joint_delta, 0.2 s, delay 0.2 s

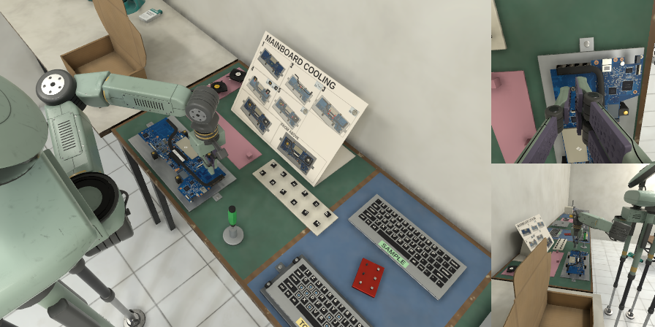R joints -79 102 78 132 73 90 40, 563 64 87, 1 -1 -100, -100 8 -1, 5. Torso joints 615. Base. Camera 227 -494 974, 38 45 -81, 76 -65 0

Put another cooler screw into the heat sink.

R363461509490533528655497 B500500500
